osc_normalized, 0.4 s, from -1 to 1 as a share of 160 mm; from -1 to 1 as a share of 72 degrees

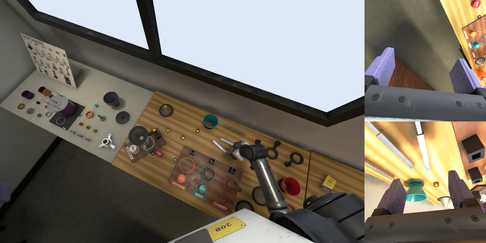R 247 -345 140, 31 15 -94, -42 91 1, 71. L 313 410 622, 0 0 -100, 0 -100 0, 94. Base. Head -20 69. Camera 213 -19 962, 34 -12 -93, -34 -94 0

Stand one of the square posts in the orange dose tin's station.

[-0.007, -0.004, -0.275, -0.034, 0.049, 0.000, 0.06, 0.000, 0.000, 0.000, 0.000, 0.000, 0.000, -1.00, 0.000, 0.000, 0.000, 0.000, 0.000]
